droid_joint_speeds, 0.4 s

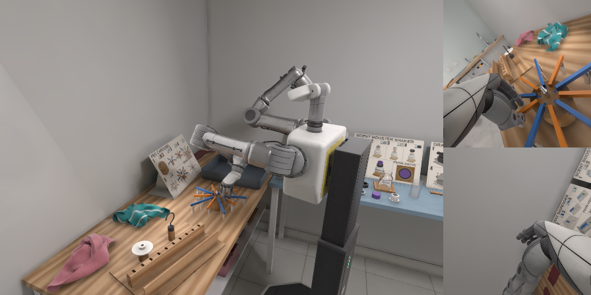R joints 90 10 47 131 -54 -98 65, 440 -543 653, 95 -30 8, -24 -88 -42, 104, tips 9 -10 133, 25 112 135, 7 113 135, -11 113 131. L joints 93 22 -107 96 -88 97 -2, 456 76 90, -3 6 -100, -3 -100 -6, 15, tips 16 -35 134, 25 -66 136, 7 -66 136, -11 -44 71. Torso joints 773. Base. Camera -325 1138 893, 57 -74 -36, -79 -61 0

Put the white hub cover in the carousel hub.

[0.00, 0.00, 0.00, 0.00, 0.00, 0.00, 0.00, 0.00, 0.000, 0.000, 0.000, 0.000, 0.000, 0.000, 0.000, 0.000, 0.000, 0.000, 0.000, 0.000, 0.20, 0.15, 0.14, 0.16, 0.18, 0.14, -0.02, 0.85, 0.000, 0.000, 0.000, 0.000, 0.000, 0.000, 0.000, 0.000, 0.000, 0.000, 0.000, 0.000, 0.000, 0.000, 0.000, 0.000]
